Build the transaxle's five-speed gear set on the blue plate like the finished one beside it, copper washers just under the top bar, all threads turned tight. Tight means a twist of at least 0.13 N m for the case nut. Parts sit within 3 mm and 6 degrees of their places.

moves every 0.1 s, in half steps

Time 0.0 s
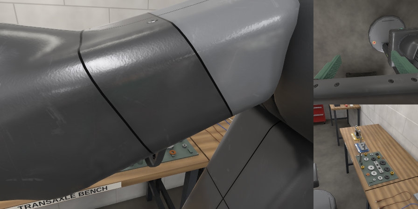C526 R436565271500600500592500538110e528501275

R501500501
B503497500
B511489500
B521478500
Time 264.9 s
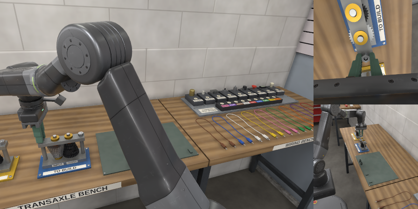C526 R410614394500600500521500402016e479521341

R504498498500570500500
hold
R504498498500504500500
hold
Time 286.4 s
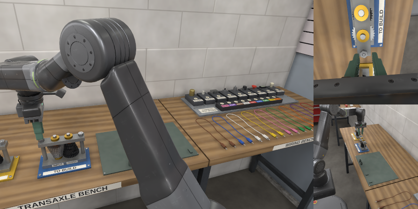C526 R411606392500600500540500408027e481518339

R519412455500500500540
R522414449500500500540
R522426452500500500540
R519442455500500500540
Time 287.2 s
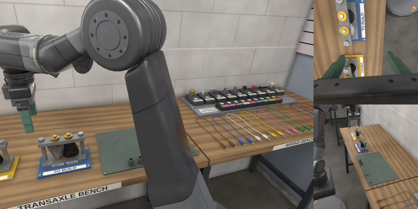C526 R416586377500600500540500408101e494510329

hold
hold
hold
hold
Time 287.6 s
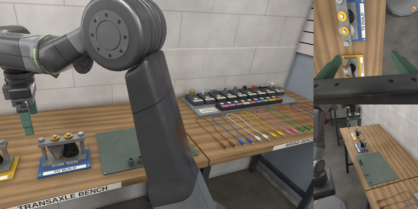C526 R417586377500600500540500408110e494510329

hold
hold
hold
hold
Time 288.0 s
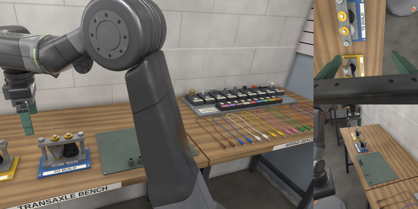C526 R417586378500600500540500408110e494510329

hold
hold
hold
hold
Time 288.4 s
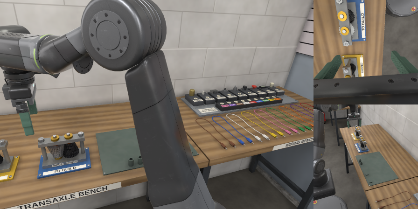C526 R417586378500600500540500408110e494510329

done
